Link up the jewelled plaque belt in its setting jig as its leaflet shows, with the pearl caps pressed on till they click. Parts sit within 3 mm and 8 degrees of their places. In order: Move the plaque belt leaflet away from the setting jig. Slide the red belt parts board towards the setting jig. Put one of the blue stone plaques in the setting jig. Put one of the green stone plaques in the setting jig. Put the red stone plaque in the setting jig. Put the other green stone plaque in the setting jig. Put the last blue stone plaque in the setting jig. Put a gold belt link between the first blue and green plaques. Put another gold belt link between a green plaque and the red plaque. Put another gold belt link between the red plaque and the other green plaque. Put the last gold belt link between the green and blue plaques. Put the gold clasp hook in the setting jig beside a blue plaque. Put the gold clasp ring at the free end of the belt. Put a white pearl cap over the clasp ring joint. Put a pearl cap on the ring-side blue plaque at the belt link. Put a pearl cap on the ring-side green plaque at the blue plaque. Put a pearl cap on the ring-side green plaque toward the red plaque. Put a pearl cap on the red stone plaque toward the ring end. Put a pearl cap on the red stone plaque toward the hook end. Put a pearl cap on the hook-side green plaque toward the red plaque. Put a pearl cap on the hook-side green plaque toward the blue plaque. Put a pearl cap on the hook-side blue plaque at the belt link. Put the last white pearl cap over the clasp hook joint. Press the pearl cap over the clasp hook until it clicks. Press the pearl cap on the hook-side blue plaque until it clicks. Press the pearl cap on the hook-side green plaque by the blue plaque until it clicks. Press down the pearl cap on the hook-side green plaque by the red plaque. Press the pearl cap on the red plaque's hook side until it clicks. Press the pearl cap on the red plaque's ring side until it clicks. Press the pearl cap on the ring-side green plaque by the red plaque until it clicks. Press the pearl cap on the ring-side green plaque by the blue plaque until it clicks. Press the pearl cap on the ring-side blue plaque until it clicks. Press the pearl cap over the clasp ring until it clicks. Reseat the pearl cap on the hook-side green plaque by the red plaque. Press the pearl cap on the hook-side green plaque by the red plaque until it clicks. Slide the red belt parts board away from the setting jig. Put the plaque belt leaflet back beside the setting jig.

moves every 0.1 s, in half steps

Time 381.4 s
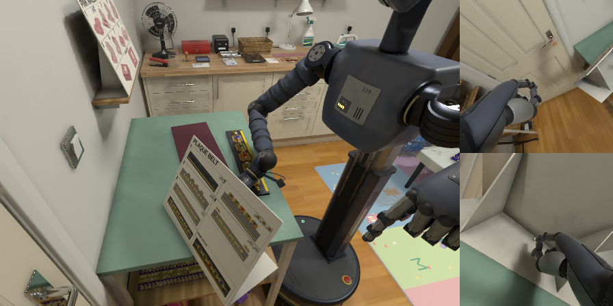C538 R505672385470593478425463446000t532578594i528610621m505540564r491538559l478537555e535630490 L568578303500600500593500537000t533422594i528390622m505460564r490462559l478463555e663563294

R522490516e505500513
hold
R500500500
hold
R500498500
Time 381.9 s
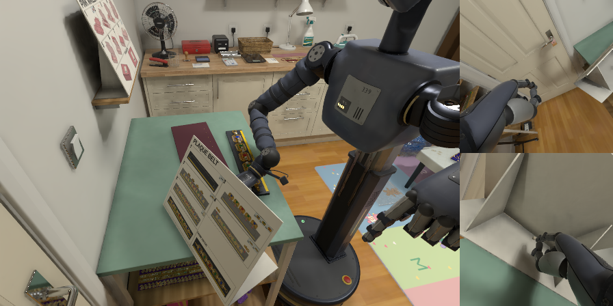C538 R507671387470593478424463446000t532578594i528610621m505540564r491538559l478537555e536630492 L568578303500600500593500537000t533422594i528390621m505460564r490462559l478463555e663563294

R500484500
R500470500
R500466500
R500474500
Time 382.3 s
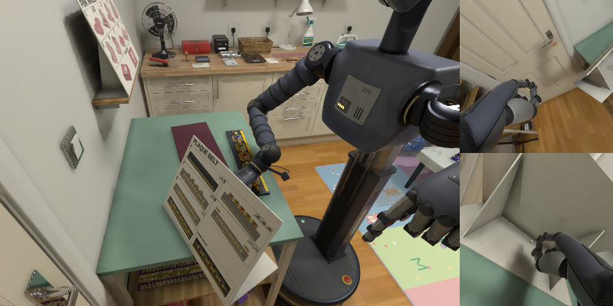C538 R507666387470593478425463446000t532578594i528610621m505540564r491538559l478537555e535629492 L568578303500600500593500537000t533422594i528390621m505460564r490462559l478463555e663563294

R500484500
hold
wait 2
Rt500499502i500499500
Rt499485515i499498501m500498512
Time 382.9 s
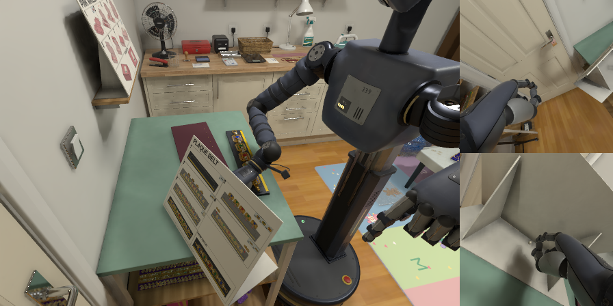C538 R507664387470593478425463446000t532577595i528610622m505540564r491538559l478537555e534628492 L568578303500600500593500537000t533422594i528390621m505460564r490462559l478463555e663563294

Rt494456531i497497502m500510540r500500502l500500501
Rt489429529i496495503m500541557r500501503l501500501
Rt487431515i497497502m501565547r500502506l501501504
Rt487449500m501556522
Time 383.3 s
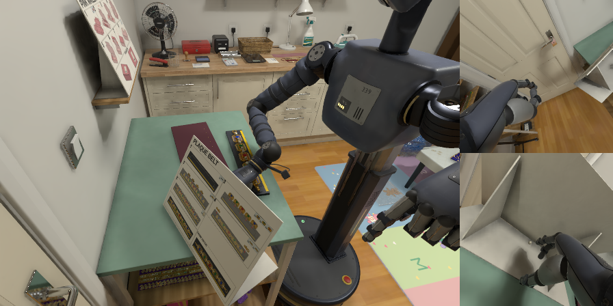C538 R507665387470593478425463446076t521506627i524606624m506587626r491539563l479538557e534628492 L568578303500600500593500537000t533422594i528390621m505460564r490462559l478463555e663563294

Rt492474495i499500500m501531503
Rm500511499
Rr500501501l500501501
Rt501499500
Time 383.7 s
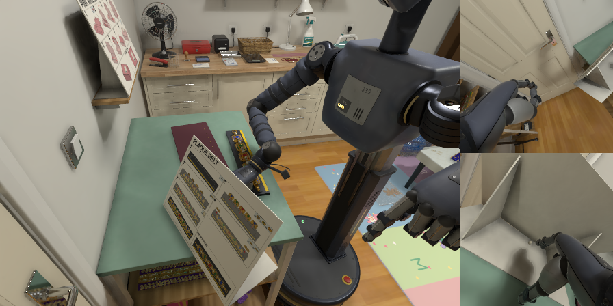C538 R507664387470593478425463446096t515489623i523604625m506606625r491540565l479539559e534628492 L568578303500600500593500537000t533422594i528390622m505460564r490462559l478463555e663563294

Rt502513503
Rt501511503
Rt500513503
Rt501513502
